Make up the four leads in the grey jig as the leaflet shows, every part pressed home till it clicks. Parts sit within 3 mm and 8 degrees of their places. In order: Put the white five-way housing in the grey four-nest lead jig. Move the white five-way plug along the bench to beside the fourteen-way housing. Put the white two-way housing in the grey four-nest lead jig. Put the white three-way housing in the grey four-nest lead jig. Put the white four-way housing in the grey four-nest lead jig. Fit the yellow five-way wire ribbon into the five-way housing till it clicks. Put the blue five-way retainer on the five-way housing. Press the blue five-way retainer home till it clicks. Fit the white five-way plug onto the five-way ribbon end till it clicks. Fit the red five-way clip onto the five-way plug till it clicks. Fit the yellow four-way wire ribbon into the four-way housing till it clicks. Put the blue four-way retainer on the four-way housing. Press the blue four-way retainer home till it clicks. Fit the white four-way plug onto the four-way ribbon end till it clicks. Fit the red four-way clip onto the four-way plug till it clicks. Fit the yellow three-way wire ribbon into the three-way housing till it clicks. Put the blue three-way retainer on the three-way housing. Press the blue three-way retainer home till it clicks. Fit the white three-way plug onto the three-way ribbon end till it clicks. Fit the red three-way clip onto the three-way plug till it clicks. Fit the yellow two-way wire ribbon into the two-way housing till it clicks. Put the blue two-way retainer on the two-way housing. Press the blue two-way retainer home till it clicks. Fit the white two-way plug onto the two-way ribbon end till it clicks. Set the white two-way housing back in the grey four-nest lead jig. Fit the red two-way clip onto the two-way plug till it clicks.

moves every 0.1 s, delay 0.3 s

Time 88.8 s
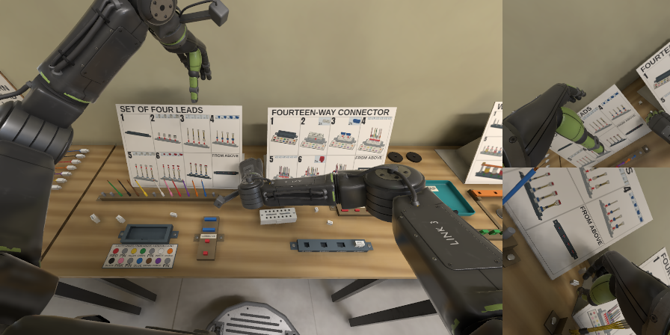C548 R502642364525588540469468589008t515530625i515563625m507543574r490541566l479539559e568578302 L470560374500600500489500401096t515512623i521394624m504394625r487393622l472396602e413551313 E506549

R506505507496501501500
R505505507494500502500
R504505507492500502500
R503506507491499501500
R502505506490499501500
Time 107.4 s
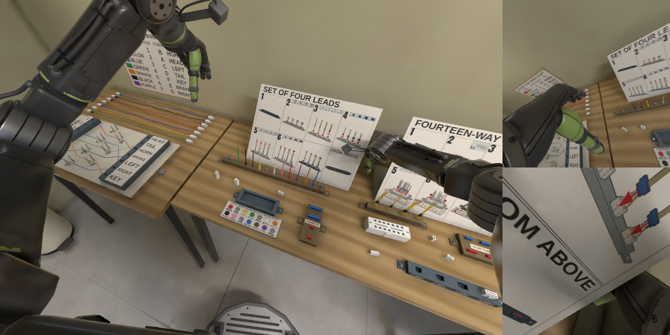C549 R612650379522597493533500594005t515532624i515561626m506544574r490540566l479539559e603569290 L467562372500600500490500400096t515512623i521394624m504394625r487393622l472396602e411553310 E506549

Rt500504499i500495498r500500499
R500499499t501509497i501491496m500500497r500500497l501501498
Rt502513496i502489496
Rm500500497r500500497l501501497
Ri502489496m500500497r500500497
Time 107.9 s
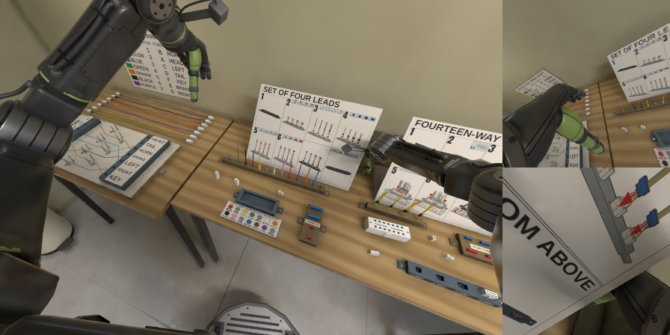C549 R613650379522597493533500594002t515533625i516557626m506544574r490540566l479539559e603569290 L467562372500600500490500400096t515512623i521394624m504394625r487393622l472396602e411553310 E506549

Ri502488496m500500497r500500497l500500498
Rm500500497r500500497l500500498
R499498498500499499500
R500496498498498497500t501509498i501491497m500500497r500501497l500501498
R501493497497498494500t501508498m500500497l500501498
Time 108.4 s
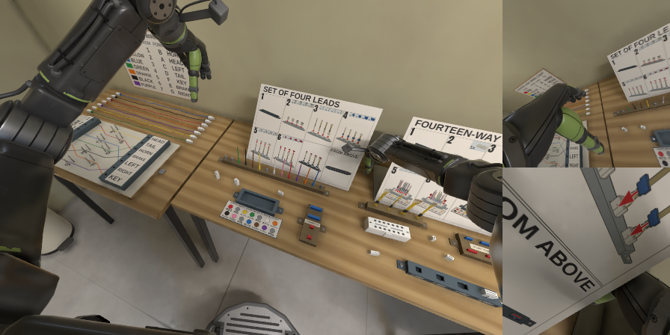C549 R613650379522597493533500594001t515534624i516557626m507544569r490540561l479540555e602569290 L467562372500600500490500400096t515512623i521394624m504394625r487393622l472396602e411553310 E506549

R501491494498496492500t501507498i501492498m500500497r500501498l500501498
R500490491500495491500i501493498m500501498r500501499
R499492488502495491500t501507498r500502499
R497494487505495493500
R496497486506495494500i501494498m500500501r499500500
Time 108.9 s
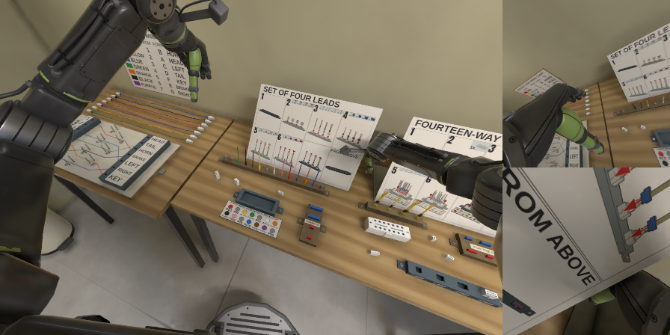C549 R613648377531595492528499596002t515534624i516557626m507544565r490541558l478541552e603567290 L467562372500600500490500400096t515512623i521394624m504394625r487393622l472396602e411553310 E506549

R495498486507495496500t501506498m500499501r499500501l500500501
R494498487508495497500m500499501e512499488
R493498487509496497500r500500501e511500488
R492498487509496498500m500500501e510503488
R493498487508496499500
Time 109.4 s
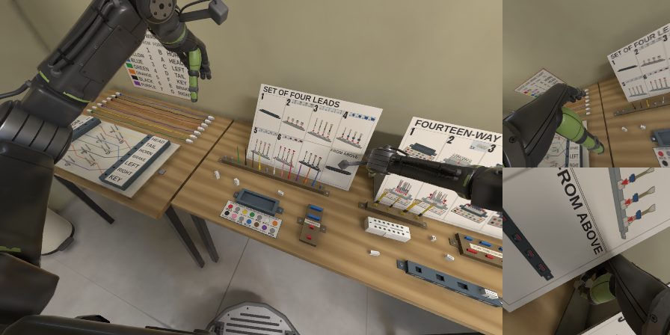C549 R612646372542591505518486597002t515534624i516557626m507544565r490542558l478541552e611565284 L467562373500600500490500400096t515512623i521394624m504394625r487393622l472396602e411553310 E506549

R493497489508495499500
R492497489508495499500
R491496490508496500500
R490494491508496501500
R490493491508496501500
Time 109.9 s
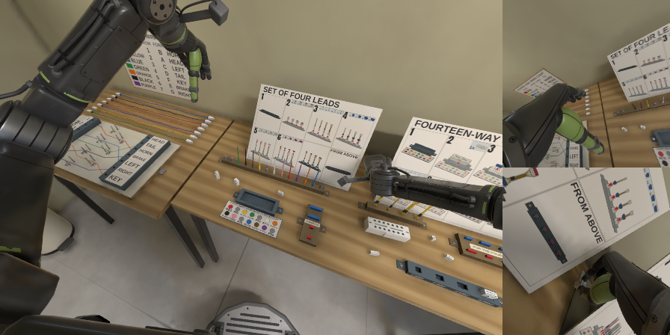C549 R608645366544587523509470595002t515534624i516557626m507544566r490542558l478541553e617566276 L467562373500600500490500400096t515512623i521394624m504394625r487393622l472396602e411553310 E506549

R490490492507496501500
R487488492507496502500
R487485492506496503500
R487479493504497503500
R489473494502499503500e506487494
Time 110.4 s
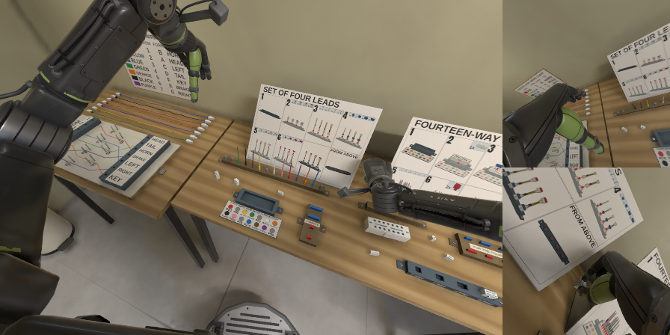C549 R603641362539583539503457590002t515534624i516557626m507544566r490542558l478541553e621568270 L467562373500600500490500400096t515512623i521394624m504394625r487393622l472396602e411553310 E506549

R492466493498502503500e506481495
R494461492495503504500e506478494
R496462490493499503500
R497469486493493502500
R498485480495487501500
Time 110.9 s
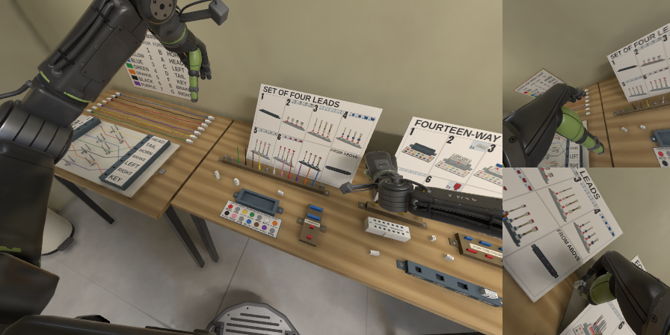C550 R594627358534584542504454589002t515534624i516557626m507544566r490542558l478541553e623563265 L465562372500600500491500400096t515512623i521394624m504394625r487393622l472396602e409553309 E506549

R499500475496483501500
R501508472495482501500
R502509472495482500500
R502509471495481500500
R503509469495482500500
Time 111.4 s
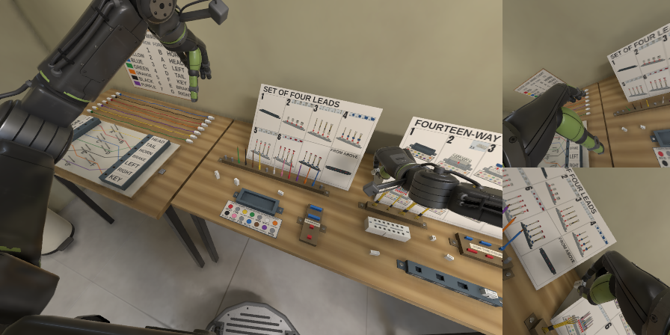C549 R596618349524589538487464592002t515534624i516557626m507544566r490542558l478541553e631555252 L467562373500600500490500400096t515512623i521394624m504394625r487393622l472396602e411553310 E506549

R504508470495483499500
R504507472495484499500
R504506474495486499500
R504505477496488499500
R504505479497489499500
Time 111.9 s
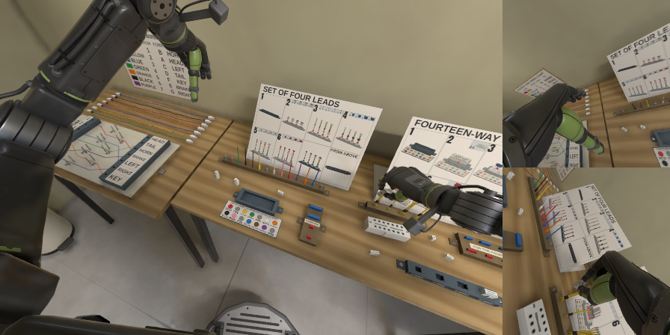C550 R595624333513592536456473586002t515534624i516557626m507544566r490542558l478541553e632554234 L465562372500600500491500400096t515512623i521394624m504394625r487393622l472396602e409553309 E506549

R504505479497489498500
R504505475496488498500
R506505472496487498500
R508506469496486497500e498502481
R510508464495484496500e497500480
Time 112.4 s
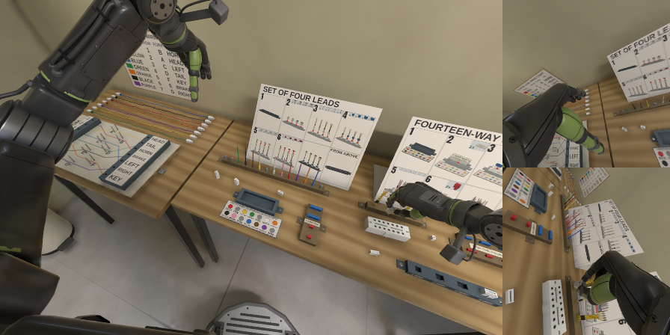C550 R598627321508594532438479576002t515534624i516557626m507544566r490542558l478541553e632556223 L465562372500600500491500400096t515512623i521394624m504394625r487393622l472396602e409553309 E506549

R513509461495482496500e495504479
R517510460495482496500e495505479
R520514461495482495500e496503486
R521520466495483494500
R518522476496487495500e502496506
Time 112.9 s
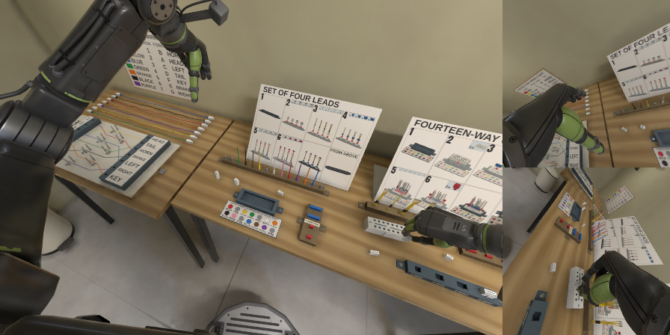C550 R605632302506596526418490556002t515534624i516557626m507544566r490542558l478541553e631558210 L465562372500600500491500400096t515512623i521394624m504394625r487393622l472396602e409553309 E506549

R510522488497492497500e504493512
R503517496e504494513
R499508499e502497507
R499501499500500499500e501498503
hold
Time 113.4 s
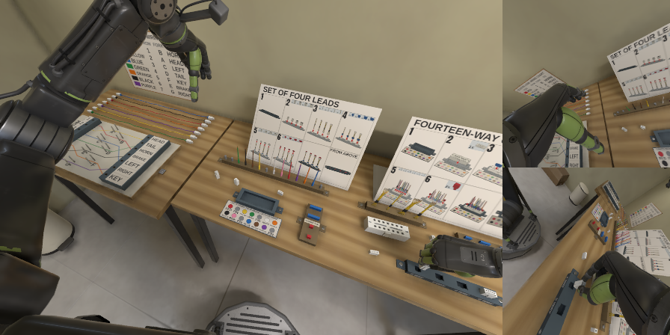C548 R614642290508597521407499538002t515534624i516557626m507544566r490542558l478541553e629556208 L466561375500600500489500401096t515512623i521394624m504394625r487393622l472396602e409552313 E506549

hold
hold
hold
hold
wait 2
R498498500
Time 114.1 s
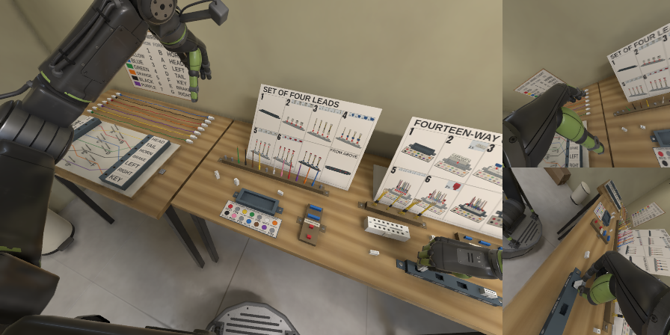C550 R614645289508597521407500536002t515534624i516557626m507544566r490542558l478541553e631557210 L465562372500600500491500400096t515512623i521394624m504394625r487393622l472396602e409553310 E506549

hold
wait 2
R498501498502500503500t500506499
R499502498504500505500
R500502499
R500502499502500501500
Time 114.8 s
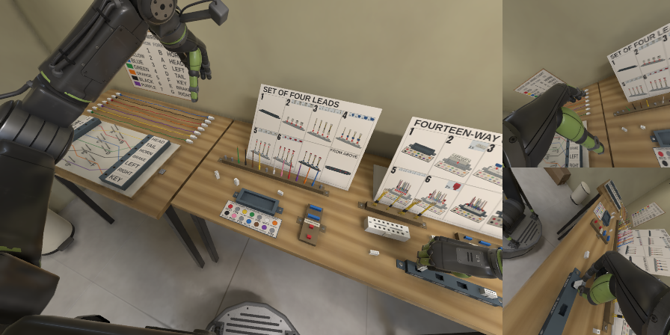C550 R614645289508597521407500536002t515534624i516557626m507544566r490542558l478541553e631557210 L464562372500600500491500400096t515512623i521394624m504394625r487393622l472396602e409553310 E506549

R499502500
R499501499
R499501499
R499501499
R499503499
